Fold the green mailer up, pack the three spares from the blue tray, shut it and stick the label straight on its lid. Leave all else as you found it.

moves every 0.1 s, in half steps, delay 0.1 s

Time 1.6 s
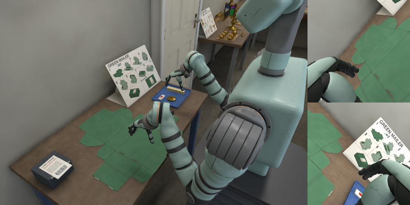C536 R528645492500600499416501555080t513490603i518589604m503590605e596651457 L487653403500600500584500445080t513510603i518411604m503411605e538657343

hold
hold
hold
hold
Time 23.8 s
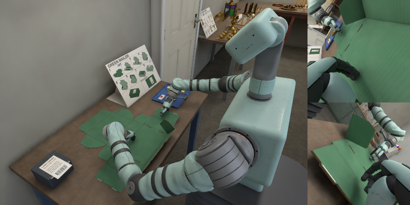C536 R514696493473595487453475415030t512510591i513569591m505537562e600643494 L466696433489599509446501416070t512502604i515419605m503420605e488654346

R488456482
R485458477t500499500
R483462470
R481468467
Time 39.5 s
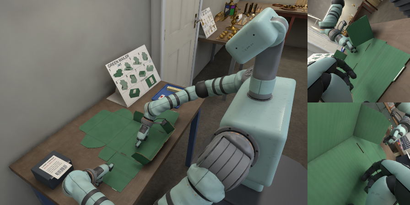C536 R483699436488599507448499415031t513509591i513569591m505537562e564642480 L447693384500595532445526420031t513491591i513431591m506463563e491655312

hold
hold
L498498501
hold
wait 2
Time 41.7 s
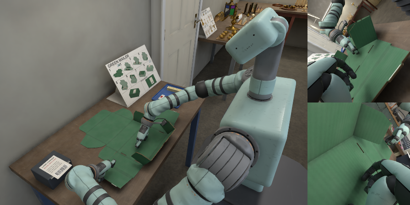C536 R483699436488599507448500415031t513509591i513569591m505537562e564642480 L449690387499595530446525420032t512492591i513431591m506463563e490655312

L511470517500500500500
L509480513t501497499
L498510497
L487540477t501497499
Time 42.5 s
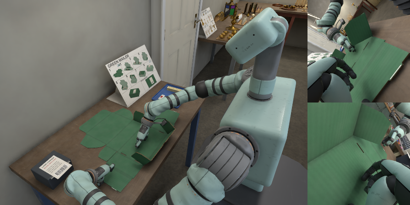C536 R483699436488599507448500415031t513509591i513569591m505537562e564642480 L448696385500595531446526420029t513488590i513431591m506463563e491655312

L509510513
L511500517
L510488515t500501500
L509476513
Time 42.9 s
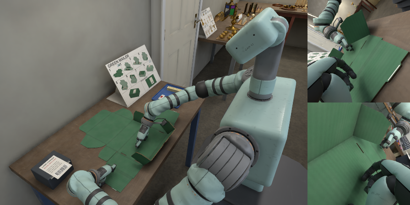C536 R483699436488599507448499415031t513509591i513569591m505537562e564642480 L449698386499595530446525420033t513492591i513431591m506463563e492656314

L508464516e498500501
Ri499506502 L511458521t499496499
Rt500501500 L516456525t499495499
Ri499507502 L521458532t498494499
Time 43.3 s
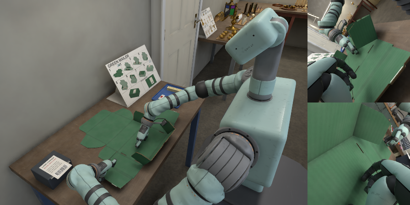C536 R482699436488599507448499415031t513509591i513568591m505537562e564642480 L450690388499595530446524420035t514495592i513431591m506463563e491656313

L522464538t499493498
L526472543t499493498
L528480546t499493498
L526488547
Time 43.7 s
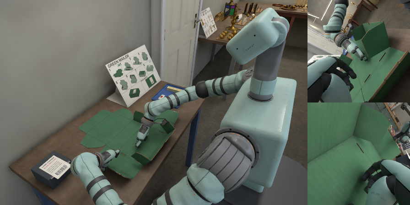C536 R483699436488599507448499415031t513509591i513569591m505537562e564642480 L454682395498596530446524419030t512490590i513431591m506463563e489654313

L523488542
L521486532
L507480507t500501500
L492476484
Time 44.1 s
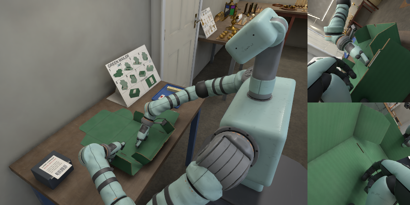C536 R483699436488599506448499415031t513510591i513570591m505537562e564642480 L459680403499595530446525420027t512487590i513431591m506463563e489655317

Rt501499500 L479486464t501502501
L470498455t501502501
L478486467t500502500
L487472487t500502500
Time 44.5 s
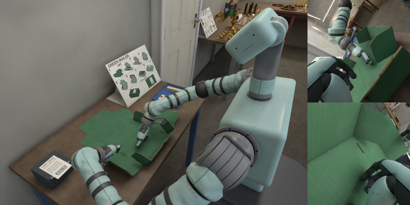C536 R483699436488599506448499415031t513510591i513570591m505537562e564642480 L454677395499595531446525420029t513489591i513431591m506463563e488652313

L476480525
L460498560
L457518569
Rt501499500 L461532564
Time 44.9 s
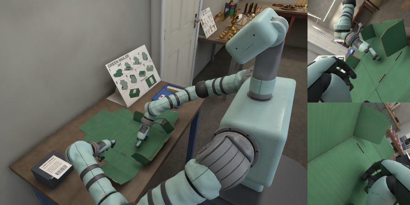C536 R483699436488599506448499415031t513510591i513570591m505537562e564642480 L448675403500595531446526420031t513491591i513431591m506463563e483649319

L469550551
L478566539
L484568527
Ri500505502 L491558515
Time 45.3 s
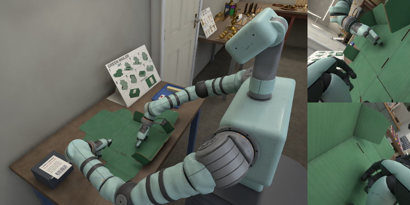C536 R483699436488599506448499415031t513510591i513570591m505537562e564642480 L441687413500595531446526420031t513491591i513431591m506463563e481648335

L497532507
L500510500
hold
hold
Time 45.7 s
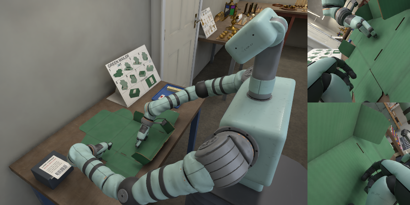C536 R483699436488599506448499415031t513510591i513570591m505537562e564642480 L441693414500595531446525420031t513491591i513431591m506463563e482649340

Rt501498501 L501514502
L502526503
L503524505
L503516505
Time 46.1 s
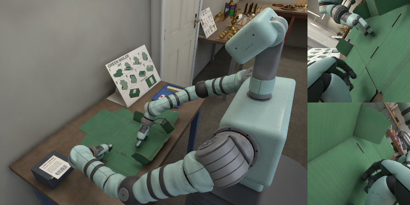C536 R483699436488599507448499415031t513509591i513570591m505537562e564642480 L441697415499595531446525420031t513491591i513431591m506463563e482649341

L507506510
Rt500498500i499505502 L509502513
L507502510
L503500505
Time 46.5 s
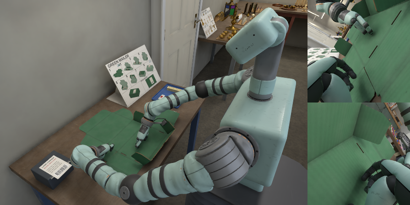C536 R483699436488599507448500415031t513509591i513569591m505537562e564642480 L442698416499595530446525420031t513491591i513431591m506463563e483649343

Rt501499500 L502496503
L502490503
L503482505t500499500
L505478504t500498500
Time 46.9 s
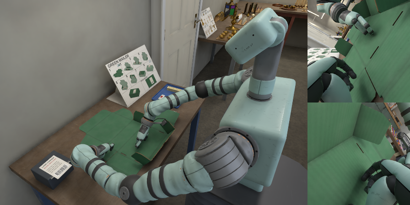C536 R483699436488599507448499415031t513509591i513569591m505537562e564642480 L442697417499595530446525420032t513492591i513431591m506463563e483650342

Ri499506501 L506474506
L505474508t500497499
L508472512
L509472513
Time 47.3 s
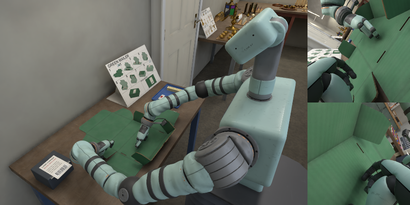C536 R483699436488599507448500415032t513509591i513570591m505537562e564642480 L442692417499595530446525420033t513492592i513431591m506463563e482649341

Rt501500500 L510474515t500496498
L509480513
L501502497502500499500
Ri500504502 L490524481
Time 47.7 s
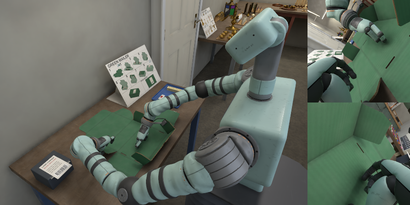C536 R483699436488599507448500415032t513509591i513571591m505537562e564642480 L443688419499595530446525420030t513490591i513431591m506463563e482649340

L486540475
Ri500503502 L490544481t500501500
L496534493t500502501
Ri500502502 L503520505t500503501
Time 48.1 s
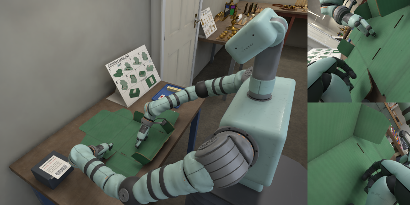C536 R483699436488599507448499415031t513510591i513571591m505537562e564642480 L441696415500595531446526420029t513488590i513431591m506463563e483649341

L509508513
L511500517t500501500
Rt501499500i500501502 L510490515
L507480510
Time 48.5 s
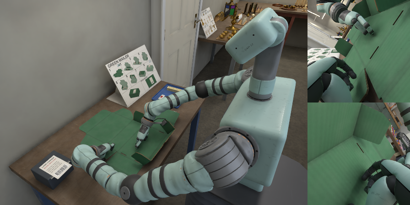C536 R483699436488599507448499415032t513509591i513571591m505537562e564642480 L443698418499595531446526420031t513491591i513431591m506463563e483650343

L507468510
L510462515
L514458522
L519460528
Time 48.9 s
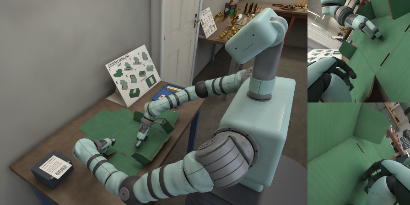C536 R483699436488599507448499415032t513509591i513570591m505537562e564642480 L444691420499595531446525420031t513491591i513431591m506463563e483650342

Ri500501502 L522464538
L527470545
L529480548
L530488550
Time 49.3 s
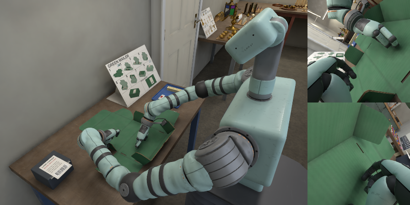C536 R483699436488599507448499415032t513509591i513570591m505537562e564642480 L450684429499595531446526420031t513491591i513431591m506463563e483649344

Rt501500500i500500502 L531500551
L530512550
L529522543
L524528537
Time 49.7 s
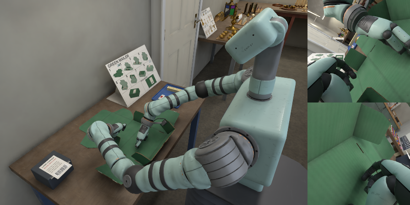C536 R483699436488599507448499415032t513509591i513570591m505537562e564642480 L456686440500595531446526420031t513491591i513431591m506463563e485649351

L518530527
L512530518
L509528513
Ri500499502 L505518508t500499500
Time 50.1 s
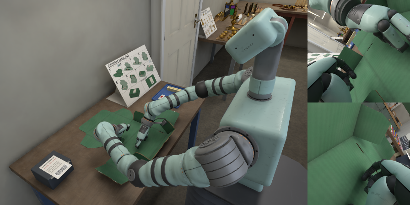C536 R483699436488599507448499415032t513509591i513570591m505537562e564642480 L460693446499595531446526420031t513491591i513431591m506463563e488650357

L498490497
Rt501501500 L492462484
L483446470
L476442460
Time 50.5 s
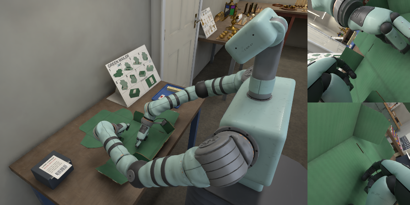C536 R483699436488599506448499415032t513509591i513570592m505537562e564642480 L459689444499595531446526420030t513490591i513431591m506463563e488650356

L473442455t500501500
L471442452498500501500
Ri500498501 L471444459494498506500
L475452469486498512500
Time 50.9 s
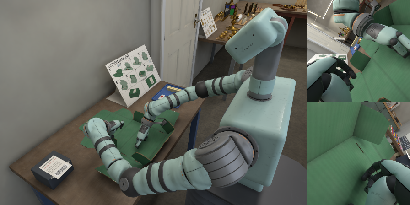C536 R483699436488599506448499415031t513509591i513570592m505537562e564642480 L453676434498595530446524419031t513491591i513431591m506463563e483648348

L471472474476494518500
L469492475469492523500
L480500484479494516500
L492500496493498507500
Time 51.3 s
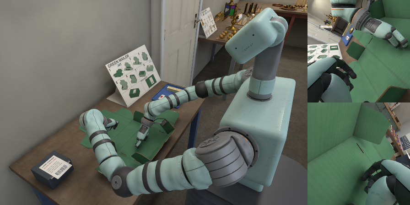C536 R483699436488599507448499415031t513509591i513570591m505537562e564642480 L446672428483598513448502415031t513491591i513431591m506463563e477641344

hold
hold
Ri500497501
hold
L503498501
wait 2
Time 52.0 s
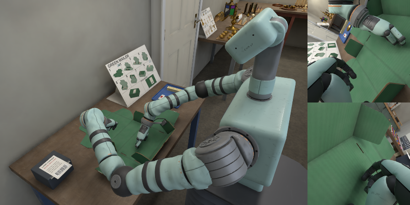C536 R483699436488599507448499415031t513509591i513570591m505537562e564642480 L446672428482598511448500414031t513491591i513431591m506463563e477641344

hold
Lt500500501i500499502
Rt500501500 Lt501503506i500495507m499500509
Lt501509511i502488512m498488529
Lt500516511i503485510m498469539
Lt501515506i504489505m499451531
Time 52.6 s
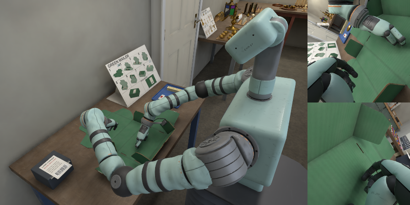C536 R483699436488599507448499415031t513509591i513570591m505537562e564642480 L446672428482598511448500414044t514497600i513421602m504459583e477641344

Rt499500500i500496501 Lt501510502i504495502m500463514
Lt499504500i503497500m500478501
Lt499502500i501498500m500489500
Lm500493500
